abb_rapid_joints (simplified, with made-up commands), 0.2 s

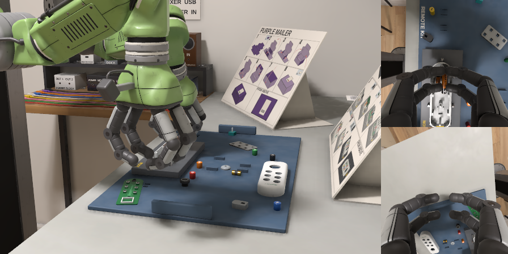R joints 16 -23 82 53 120 148 -59, 460 -307 109, 0 0 -100, -96 29 0, 16, tips 18 -16 131, 18 16 131, -18 16 131, -18 -16 130. L joints -36 -27 81 47 105 146 -26, 394 49 53, 0 32 -95, 100 2 0, 0, tips 18 7 130, 18 -6 129, -18 -10 131, -18 10 131. Torso joints 702. Base. Camera 692 -898 331, -27 93 -25, 96 28 -1
T_ROB_R: MoveAbsJ [15.9,-22.6,82.0,53.1,119.9,147.7,-59.0], v10, fine, tool0;
T_ROB_R: g_MoveTo 16.1;
T_ROB_R: Set_thumb [18.4,-16.1,130.8];
T_ROB_R: Set_index [18.4,16.0,130.7];
T_ROB_R: Set_middle [-18.4,16.0,130.7];
T_ROB_R: Set_ring [-18.4,-15.8,130.2];
T_ROB_L: MoveAbsJ [-36.2,-26.6,80.7,47.0,105.3,146.0,-26.1], v10, fine, tool0;
T_ROB_L: g_MoveTo 0.0;
T_ROB_L: Set_thumb [18.4,7.4,129.7];
T_ROB_L: Set_index [18.4,-6.1,129.4];
T_ROB_L: Set_middle [-18.4,-10.5,131.4];
T_ROB_L: Set_ring [-18.4,10.3,131.4];
Set_torso [701.7];
Set_base [0.0,0.0,0.0];

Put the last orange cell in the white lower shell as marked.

T_ROB_R: g_MoveTo 16.4;
T_ROB_R: Set_index [18.4,16.4,130.3];
T_ROB_R: Set_middle [-18.4,16.4,130.3];
T_ROB_R: Set_ring [-18.4,-16.1,130.3];
T_ROB_L: MoveAbsJ [-36.1,-26.2,79.0,47.8,106.2,144.9,-25.1], v40, fine, tool0;
T_ROB_L: g_MoveTo 0.1;
T_ROB_L: Set_thumb [18.4,6.4,129.0];
T_ROB_L: Set_index [18.4,-4.5,128.4];
T_ROB_L: Set_middle [-18.4,-5.4,128.4];
T_ROB_L: Set_ring [-18.4,5.2,128.3];
Set_base [0.1,-0.2,0.0];
